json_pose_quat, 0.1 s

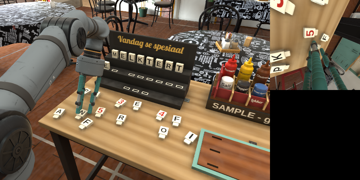R 567 164 26, -48 0 -88, -44 -86 24, 38. Base. Camera 153 -252 511, 74 35 -58, 43 -90 1
{"arm": {"position": [0.567, 0.164, 0.026], "rotation": [0.065, 0.936, -0.252, -0.237], "gripper": 0.038}, "base": [0.000, 0.000, 0.000]}

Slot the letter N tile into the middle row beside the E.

{"arm": {"rotation": [0.065, 0.936, -0.252, -0.236], "gripper": 0.034}}
